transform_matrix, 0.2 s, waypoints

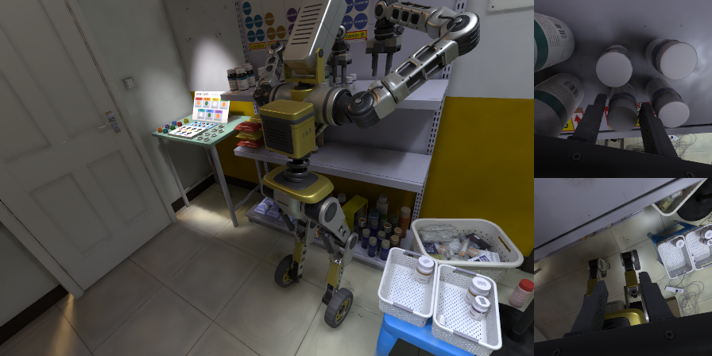R 341 -135 1200, 0 0 -100, 0 -100 0, 39. L 450 119 1136, -1 0 -100, -12 -99 0, 40. Base. Camera -678 -593 1448, 53 66 -53, 71 -69 -15
right matrix: 1.000 -0.001 -0.005 0.341 -0.001 -1.000 0.001 -0.135 -0.005 -0.001 -1.000 1.200; gripper: 0.039
left matrix: 0.992 -0.123 -0.006 0.450 -0.123 -0.992 0.004 0.119 -0.006 -0.003 -1.000 1.136; gripper: 0.040
base: 0.000 0.000 0.000

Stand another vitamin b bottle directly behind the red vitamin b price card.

right matrix: 1.000 -0.001 -0.005 0.341 -0.001 -1.000 0.002 -0.135 -0.005 -0.002 -1.000 1.200
left matrix: 0.992 -0.123 -0.006 0.450 -0.123 -0.992 0.003 0.119 -0.006 -0.002 -1.000 1.135; gripper: 0.045
